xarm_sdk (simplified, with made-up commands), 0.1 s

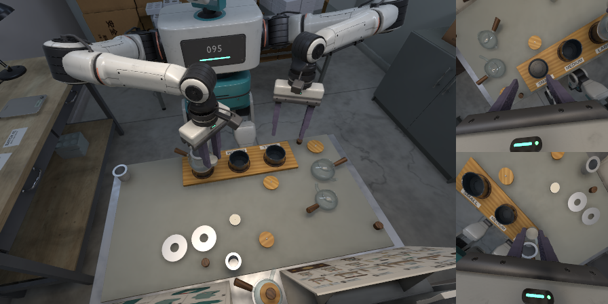R 446 -51 145, 0 0 -100, 66 -75 0, 32. L 375 202 135, 17 -7 -98, -35 -94 0, 76. Base. Camera 815 -30 648, -61 5 -79, 13 99 -4
right.set_servo_cartesian([446.5, -50.7, 145.2, 179.9, 0.2, 41.0])
right.set_gripper_position(210)
left.set_servo_cartesian([374.8, 202.3, 135.0, 179.7, -10.6, -20.5])
left.set_gripper_position(503)
base.move(0.0, 0.0, 0.0)

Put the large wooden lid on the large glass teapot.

right.set_servo_cartesian([425.5, -13.9, 140.5, 179.8, 0.2, 44.6])
right.set_gripper_position(197)
left.set_servo_cartesian([369.9, 253.4, 124.3, 180.0, -7.0, -13.7])
base.move(-0.1, 0.0, 0.0)
